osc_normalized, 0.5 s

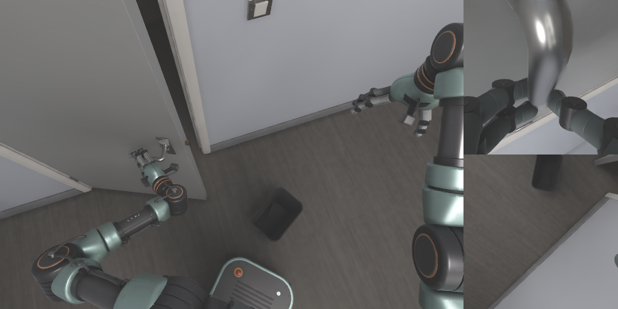R 623 8 1353, 0 0 -100, 0 100 0, 126, tips 0 -75 146, 12 74 147, -12 74 147. L 345 613 1022, 32 88 -36, -47 -18 -87, 6, tips 0 13 145, 12 -10 145, -12 -10 146. Camera 201 199 1943, 30 14 -94, 44 -90 1

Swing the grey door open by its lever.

[-0.002, -0.001, 0.000, 0.000, 0.000, 0.000, -1.00, 0.000, 0.000, 0.000, 0.000, 0.000, 0.000, 0.000, 0.000, 0.000, 0.000, -0.001, 0.001, 0.000, 0.000, 0.000, 0.67, 0.000, 0.188, 0.068, 0.000, -0.159, 0.058, 0.000, -0.152, 0.045]
